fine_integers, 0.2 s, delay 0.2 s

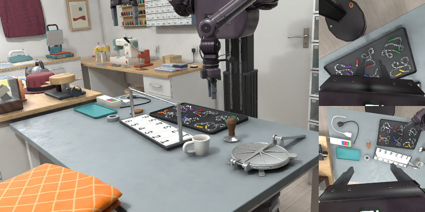R 571 -188 421, 0 0 -100, 0 100 0, 110. L 408 124 93, 0 0 -100, 68 73 0, 34. Camera 1578 828 442, -73 -63 -27, -63 77 -8
57077,-18818,42141,10,-31408,16,11000,40776,12411,9318,-11473,-29222,-18,3364

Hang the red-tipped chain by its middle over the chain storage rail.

57060,-18806,42147,7,-31416,8,11000,40304,11868,7636,-11978,-29009,-15,3364
